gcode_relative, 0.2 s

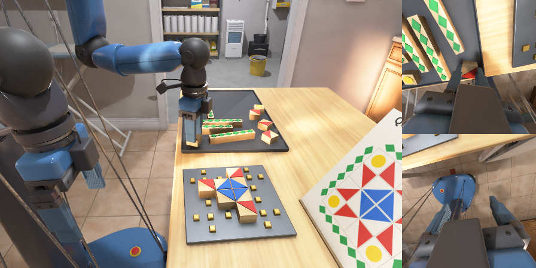R 171 -228 108, 10 0 -99, 0 -100 0, 94. L 343 96 42, 0 0 -100, -37 -93 0, 34. Base. Camera 348 -501 406, 2 85 -52, 100 -2 1

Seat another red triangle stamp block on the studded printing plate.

T2 G91 G1 X0.7 Y-1.3 Z19.1 A0.0 B0.0 C0.0 S21.8
